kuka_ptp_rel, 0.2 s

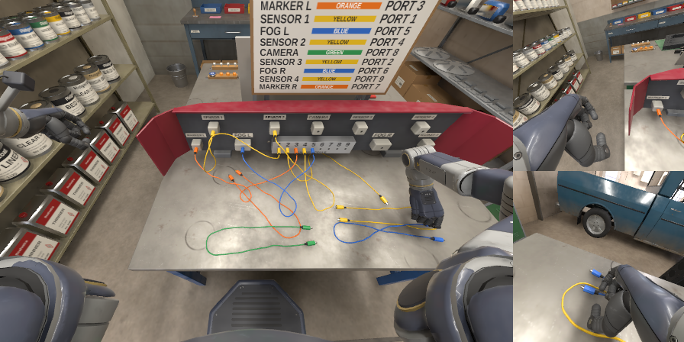R joints 56 83 -127 45 -92 94 1, 373 -599 828, -1 -37 -93, -100 3 0, 15, tips 17 26 106, 17 68 108, 6 43 74, -10 40 66, -22 39 59. L joints 84 73 -53 97 -109 85 -142, 473 445 1104, 19 -32 -93, -87 -50 0, 15, tips 18 -26 106, 17 -69 107, 6 -44 74, -10 -41 66, -22 -40 59. Torso joints 580. Base. Head 0 52. Camera 108 0 1434, 61 0 -79, 0 -100 0

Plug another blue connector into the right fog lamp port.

R: PTP_REL {A1 1.57, A2 -0.04, A3 -0.70, A4 1.48, A5 -0.74, A6 -1.25, A7 -0.28}
R: GRIP(15.4)
L: PTP_REL {A1 0.01, A2 0.02, A3 0.01, A4 0.08, A5 0.00, A6 0.03, A7 0.06}
